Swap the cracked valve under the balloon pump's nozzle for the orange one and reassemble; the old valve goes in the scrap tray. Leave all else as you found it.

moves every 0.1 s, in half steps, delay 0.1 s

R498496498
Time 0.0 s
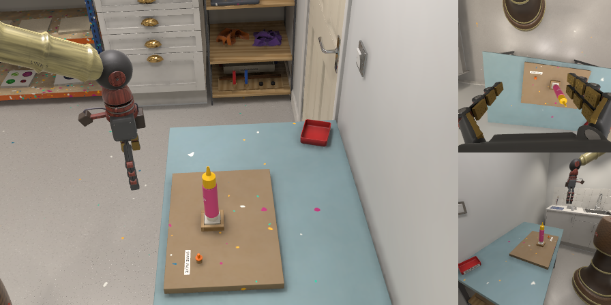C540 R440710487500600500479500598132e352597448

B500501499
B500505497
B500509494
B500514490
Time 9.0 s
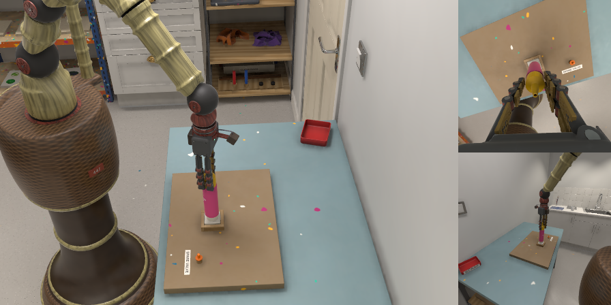C540 R482761532500600500475500403039e414619569

hold
hold
R498496500500454500500
R498496500500408500500
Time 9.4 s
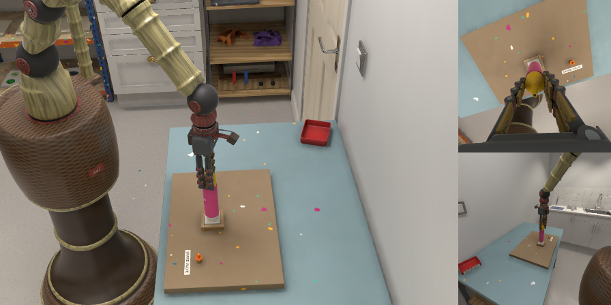C540 R482761532500600500485500401038e414619569

R498496500500386500500
R496496500502384498500
R496496500502384500500
R496496500502386500500
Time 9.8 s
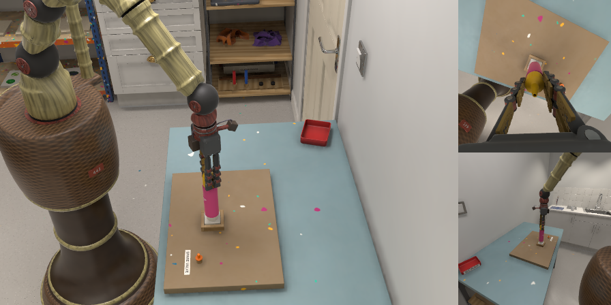C540 R482761531500600500555500416038e414619569

R496496502502386500500
R496496502502384500500
R496496502502384500500
R496496500502386500500
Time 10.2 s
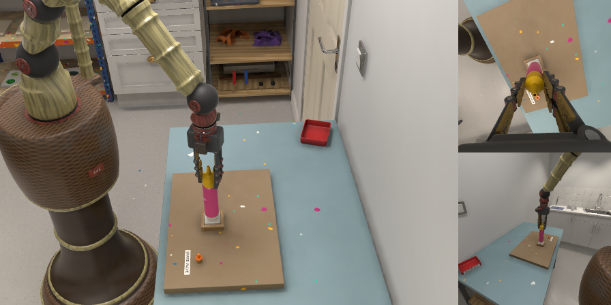C540 R482761532500600499599500484038e414619569

R496496500502386500500
R496496500502384500500
R498496500502384500500
R498496500500386500500
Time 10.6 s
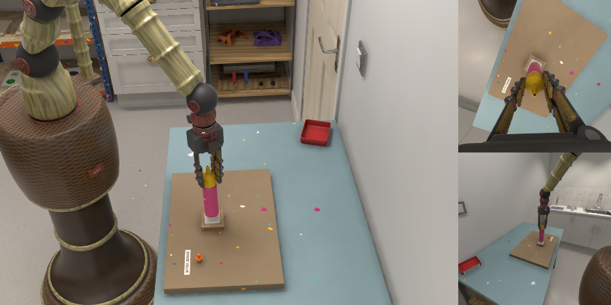C540 R482760532500600500578500562038e414619569

R496496500500386500500
R496496500500384500500
R496496500502384500500
R498496500502386500500
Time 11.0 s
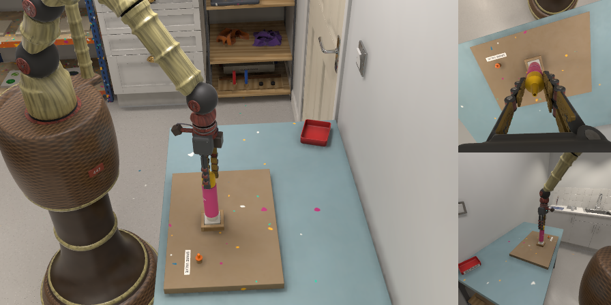C540 R482760532500600500507500600038e414619569

R496496500502386500500
R496496502500386500500
R496496502500384500500
R496496502502384502500
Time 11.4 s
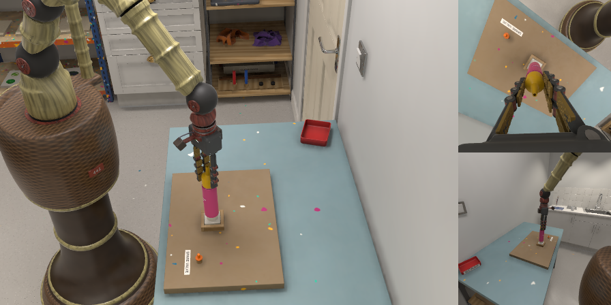C540 R482760532501600499432501573038e414619569

R498496500502386502500
R496496500502386502500
R496496500502384500500
R496496500502384500500
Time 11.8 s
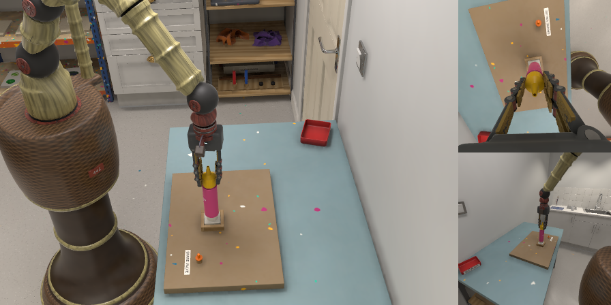C540 R482760532500600500400500498038e414619569

R496496500500386500500
R496496500500394502510
R498496500500430502509
hold
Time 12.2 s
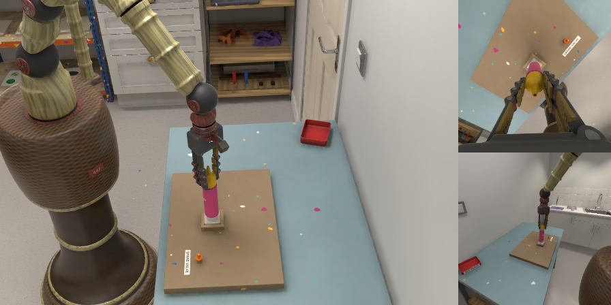C540 R482760532500600500430500429038e414619569

R496496500500496500500
hold
hold
hold
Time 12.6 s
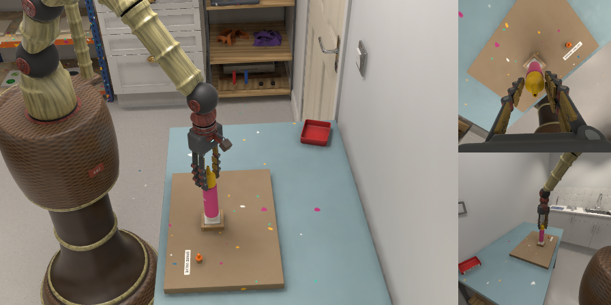C540 R482760532500600500433500425047e414619569

hold
R498496500500546500500
R498496500500592500500
R496498498500612500500
R496498498500614500500
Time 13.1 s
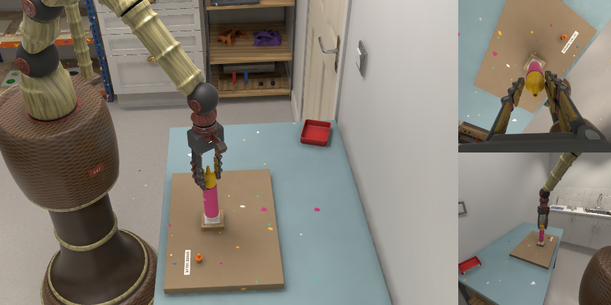C540 R482760532500600500409500459047e414620569

R496496500498614500500
R498496500498614500500
R498496500498614500500
R498496500500614500500
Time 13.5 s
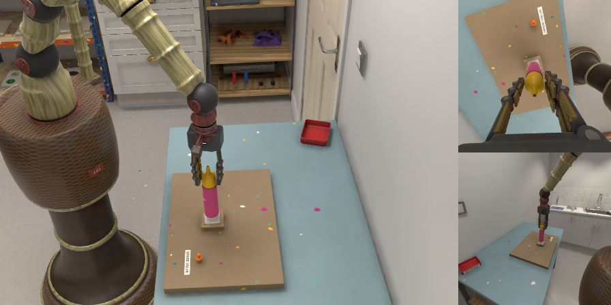C540 R482760532500600500404500529047e414620569

R496496500500614500500
R496496500500614500500
R496496500498614500500
R498496500498614500500
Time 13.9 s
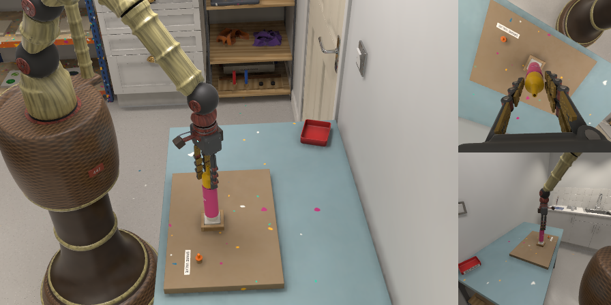C540 R482760532500600500466500594047e414620569

R498498500500614498500
R496498500500614498500
R496496498500614500500
R496496500500614500500
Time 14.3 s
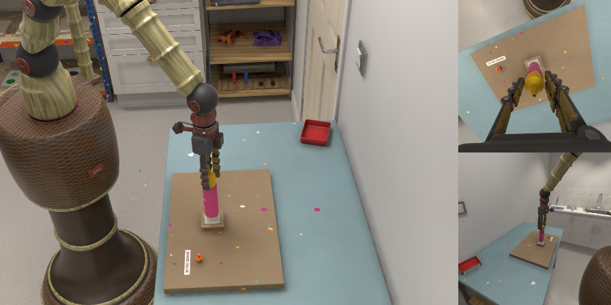C540 R482760531500600500537500593047e413620569

R498496500500614500500
R496496500500614500500
R496496500500614500500
R496498500500614500500
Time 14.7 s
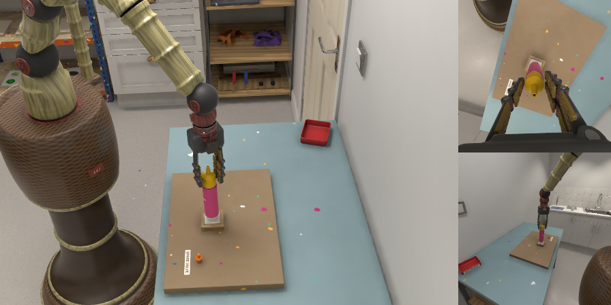C540 R482760531500600500593500536047e413620569

R498498500500614500500
R498496500500614500500
R498496500498614500500
R496496500498614500500
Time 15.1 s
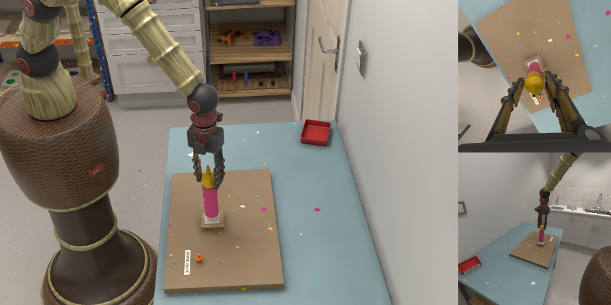C540 R482760531500600500590500456047e413620569

R496496500500614500500
R496496500500614500500
R498498500500614500500
R498498500498606500481
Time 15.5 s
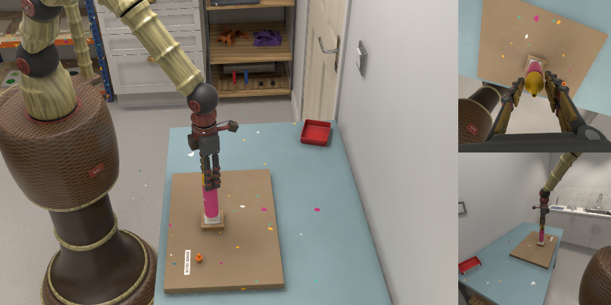C540 R482760531500600500528500404047e413620569

R498496500498574500500
R496496500500538498500
R496496500500514498500
hold
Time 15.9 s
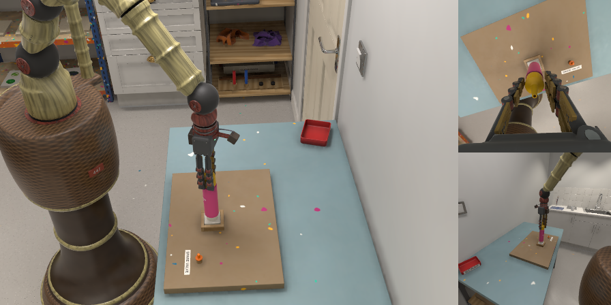C540 R482760531500600500474500404044e413620569

hold
hold
hold
R496496500500454500500
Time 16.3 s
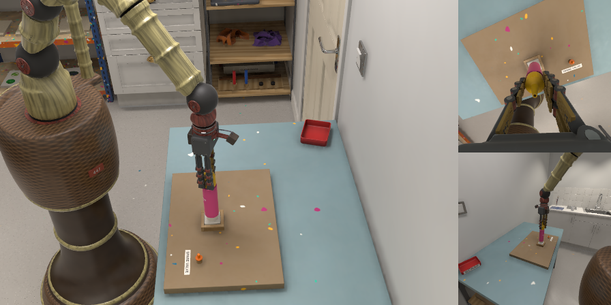C540 R482760531500600500472500404038e413620569

R496496500500408500500
R496496500500386500500
R498496500500384500500
R498496500500384500500
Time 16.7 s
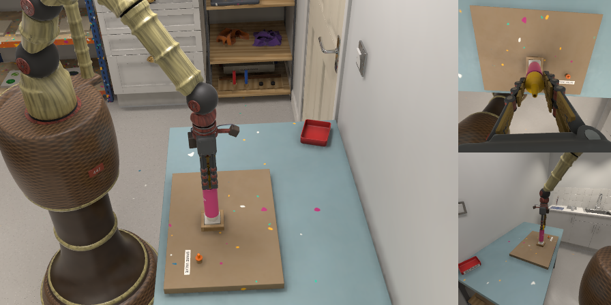C540 R482760531500600500524500403038e413620569

R496496500500386500500
R496496500500386500500
R496496500502384500500
R496496500500384502500
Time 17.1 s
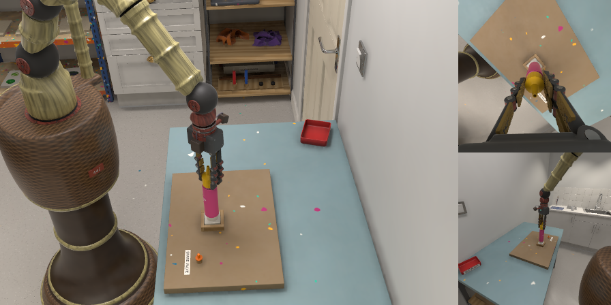C540 R482760531501600500588499452038e413620569

R496496500500384502500
R496496500500384502500
R496496498500384502500
R496496498500386502500
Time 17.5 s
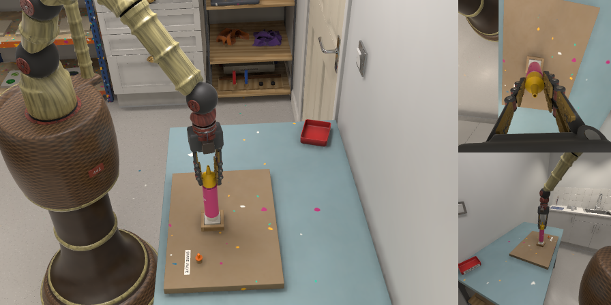C540 R482760531501600500594499533038e413620569

R496496500500386502500
R496496500500384502500
R496496500500384502500
R498496500500384500500
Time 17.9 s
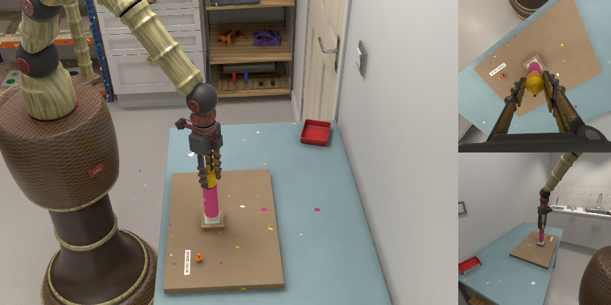C540 R482760531500600500529499596038e413620569

R498496500500384500500
R498496500500384500500
R496496500500386500500
R496496500500386500500
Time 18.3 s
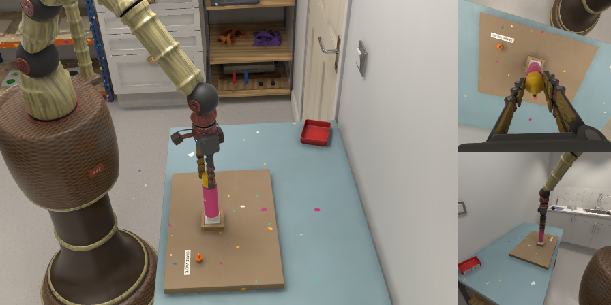C540 R482760531500600500458500591038e413620569

R496496500500384500500
R496496500500384500500
R496496500500384500500
R496496500502384500500
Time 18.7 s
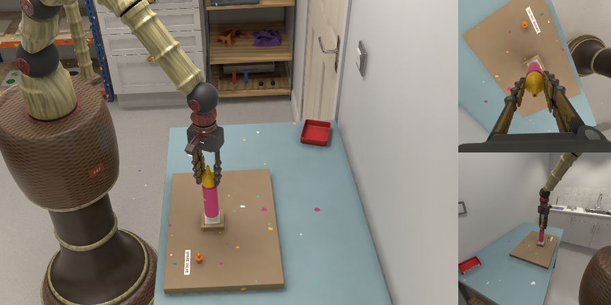C540 R482760531500600500402500520038e413620569

R496496500502384500500
R496496500500386500500
R496496500500394500510
R498496500500430500509
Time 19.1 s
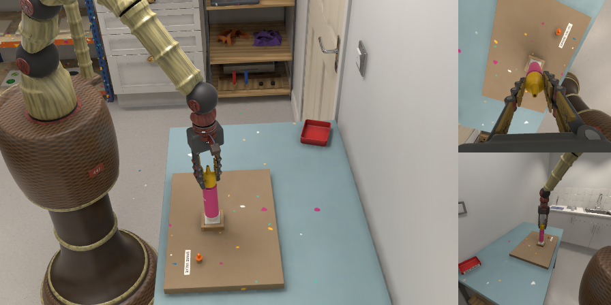C540 R482759531500600500414500449038e413620569

Re522498488
hold
hold
hold
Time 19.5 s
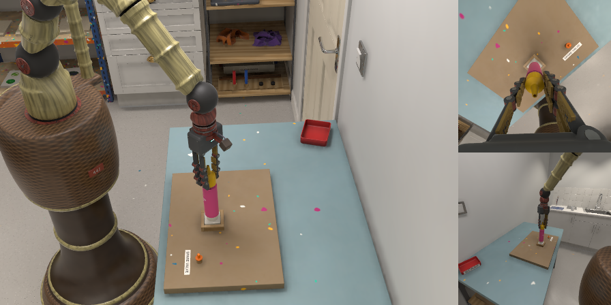C540 R482759531500600500433500426042e413619569

hold
hold
R496496500500546500500
R496496500500592500500
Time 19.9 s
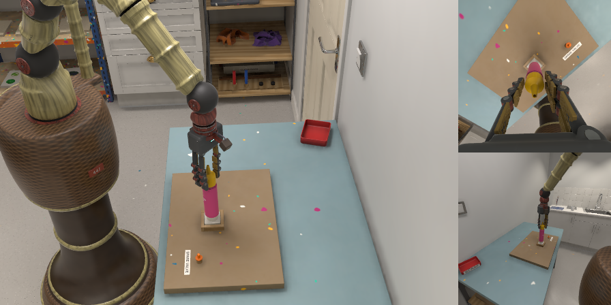C540 R482759531500600500425500434047e413619569

R496496500500612500500
R496498500500614500500
R496498500500614500500
R498496500500614500500
